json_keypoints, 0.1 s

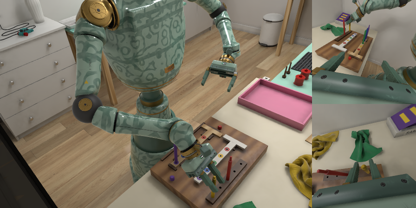R 572 -252 890, 71 5 -71, 6 -100 0, 30. L 302 129 945, 22 -89 -39, -97 -24 0, 110. Base. Camera 799 -661 1588, -59 51 -62, 70 71 -9
{"right": {"points": [486.9, -257.6, 974.7, 570.0, -227.1, 890.0, 573.2, -276.8, 889.8]}, "left": {"points": [275.8, 236.5, 992.3, 239.0, 113.9, 945.0, 365.3, 144.7, 945.5]}, "base": [0.0, 0.0, 0.000]}

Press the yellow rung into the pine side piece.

{"right": {"points": [489.9, -257.1, 971.2, 573.1, -226.8, 886.5, 576.2, -276.5, 886.4]}, "left": {"points": [275.4, 236.5, 992.4, 238.6, 113.9, 945.1, 364.9, 144.7, 945.7]}, "base": [-0.1, 0.0, 0.000]}
